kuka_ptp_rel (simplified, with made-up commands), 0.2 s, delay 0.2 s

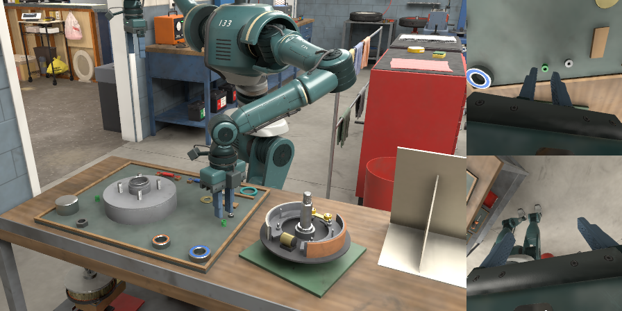R joints -4 123 21 131 -55 80 -135, 302 -286 1188, 0 0 -100, 0 -100 0, 110. L joints 62 84 -86 100 -98 68 -58, 365 473 915, 0 1 -100, -97 -25 0, 25. Torso joints 487. Base. Camera 810 1270 1444, -47 -79 -39, -86 51 0

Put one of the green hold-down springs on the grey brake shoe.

R: PTP_REL {A1 0.14, A2 -0.11, A3 -0.09, A4 0.07, A5 -0.04, A6 0.06, A7 0.01}
L: PTP_REL {A1 -1.27, A2 -1.05, A3 -0.67, A4 -1.19, A5 -0.59, A6 -1.89, A7 0.15}
